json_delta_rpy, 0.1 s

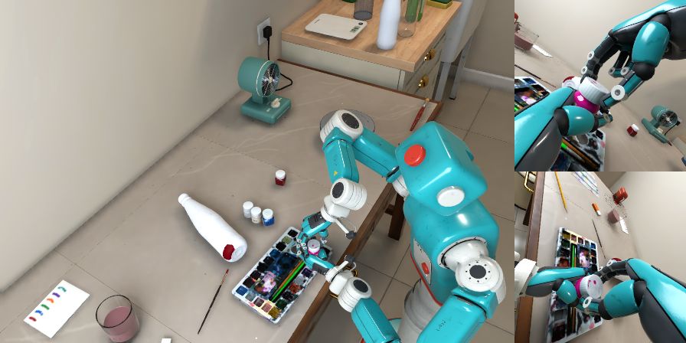R 353 -51 127, -2 -1 -100, 100 -4 -2, 25, tips 11 13 82, 15 49 83, 3 48 82, -6 27 38, -14 26 34. L 344 -84 100, -18 -98 8, -98 17 -7, 0, tips 10 -29 82, 14 -35 77, 3 -22 55, -9 -63 80, -18 -63 71. Camera 547 554 966, -9 -72 -69, -98 19 -7

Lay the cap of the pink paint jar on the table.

{"right": {"position": {"x": 0.0, "y": -0.7, "z": -0.8}, "rotation": {"roll": 0.2, "pitch": -0.3, "yaw": 11.8}, "grip": 0.16, "thumb": {"thumb_x": 0.8, "thumb_y": 5.8, "thumb_z": -0.8}, "index": {"index_x": 0.4, "index_y": -3.0, "index_z": -0.2}, "middle": {"middle_x": -0.2, "middle_y": -2.7, "middle_z": -1.2}}}
